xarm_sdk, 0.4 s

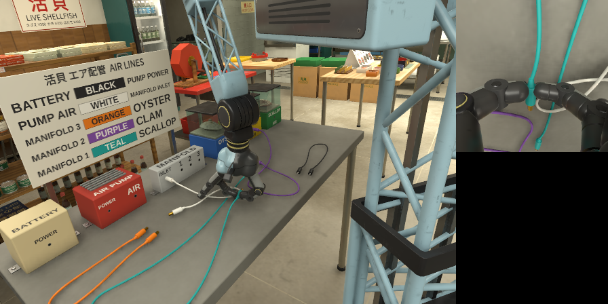R 371 235 25, 16 2 -99, 61 79 11, 5, tips 0 -16 156, 30 109 170, 0 12 159, -30 104 173. Base. Camera -368 440 517, 89 -22 -41, -28 -96 -8
arm.set_servo_cartesian([370.8, 234.7, 25.0, 173.5, 6.6, 141.6])
arm.set_gripper_position(26)
arm.move_thumb(0.0, -16.0, 155.9)
arm.move_index(30.3, 108.6, 169.8)
arm.move_middle(0.0, 12.0, 159.1)
arm.move_ring(-30.3, 104.1, 172.7)
base.move(0.0, 0.0, 0.0)

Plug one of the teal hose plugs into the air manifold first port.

arm.set_servo_cartesian([419.1, 236.6, 72.4, 170.2, 6.0, 165.7])
arm.set_gripper_position(0)
arm.move_thumb(0.0, 2.8, 144.7)
arm.move_index(30.3, 105.4, 171.5)
arm.move_middle(0.0, -19.1, 137.0)
arm.move_ring(-30.3, 107.7, 170.4)
base.move(-0.1, 0.0, 0.0)
